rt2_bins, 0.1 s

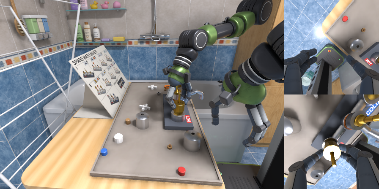R 491 87 104, -7 -6 -100, -73 -68 9, 36, tips 0 -27 145, 12 25 146, -12 26 146. L 380 295 143, 0 0 -100, 61 -79 0, 74, tips 0 46 145, 12 -45 146, -12 -45 147. Base. Camera 567 650 406, 11 -90 -43, -99 -11 -3

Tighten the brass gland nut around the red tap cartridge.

0 128 128 128 128 129 142 208 128 122 130 128 133 129 128 133 129 128 128 128 128 128 128 106 128 128 128 128 128 128 128 128 128 128 128 128
